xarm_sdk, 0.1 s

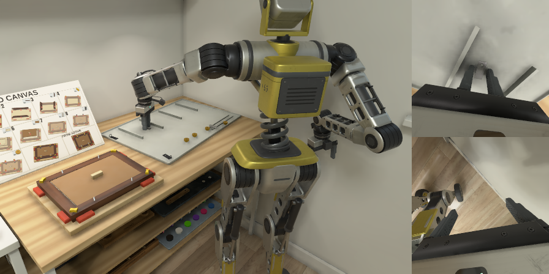R 112 -308 -16, -1 -20 -98, 11 -97 20, 110. L 490 443 17, 0 0 -100, -89 45 0, 28. Base. Camera -829 434 637, 87 -20 -46, -20 -98 4
right.set_servo_cartesian([112.2, -308.3, -15.5, 168.6, 2.0, 5.9])
right.set_gripper_position(850)
left.set_servo_cartesian([490.0, 443.2, 17.0, 179.7, 0.1, -116.9])
left.set_gripper_position(218)
base.move(0.0, 0.0, 0.0)

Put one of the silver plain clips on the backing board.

right.set_servo_cartesian([112.4, -308.1, -15.5, 168.6, 2.1, 5.9])
left.set_servo_cartesian([490.0, 443.0, 15.8, 179.7, 0.1, -116.9])
left.set_gripper_position(2)
